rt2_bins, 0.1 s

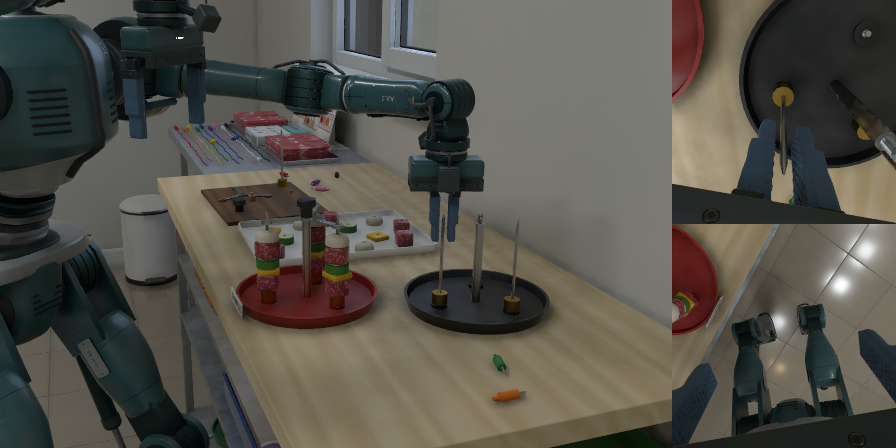R 346 -69 333, 0 0 -100, 0 -100 0, 110. L 627 238 133, 1 0 -100, 90 43 1, 14. Base. Camera 967 -852 499, -42 86 -30, 90 44 0

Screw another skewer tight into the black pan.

0 128 128 128 128 128 128 0 128 128 128 128 128 128 222 128 128 128
